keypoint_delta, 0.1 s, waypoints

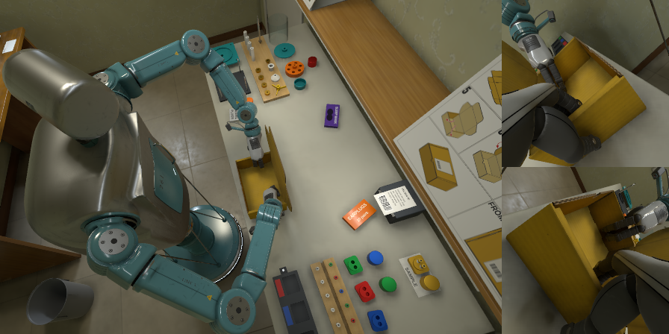R -18 972 333, 35 94 4, -26 6 96, 62, tips 14 8 124, 20 84 125, 4 85 125. L -98 966 519, 0 100 0, -27 0 96, 4, tips 16 -35 124, 24 -54 123, 5 -55 123. Base. Camera 993, -11 88 45, 99 13 0

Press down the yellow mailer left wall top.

R499507500503498491499502500t500500500i503504500m500500500 L500507500499499505501499496t500502500i501498500m500497500
